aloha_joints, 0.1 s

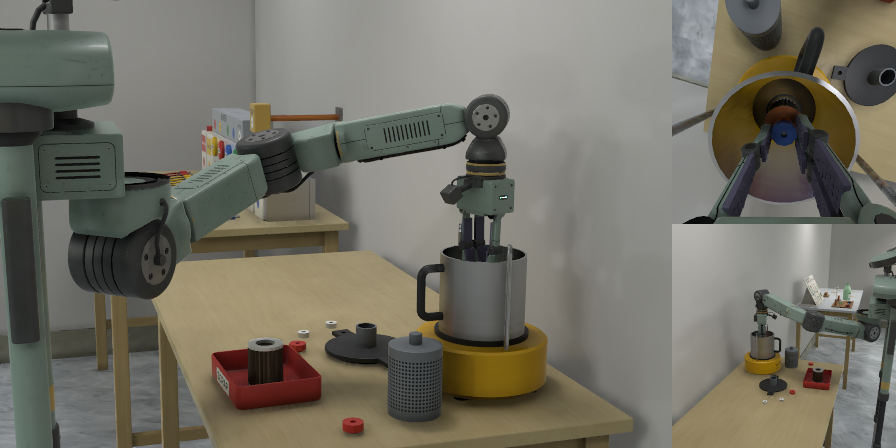R joints -49 104 81 76 78 102 134, 804 100 197, 0 0 -100, -30 95 0, 29. Torso joints 612. Base. Camera 153 -1314 557, 27 95 -19, 96 -27 0
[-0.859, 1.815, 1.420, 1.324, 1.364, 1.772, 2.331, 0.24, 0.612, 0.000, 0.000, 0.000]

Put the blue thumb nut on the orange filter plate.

[-0.860, 1.812, 1.421, 1.327, 1.365, 1.769, 2.326, 0.20, 0.612, 0.000, 0.000, 0.000]
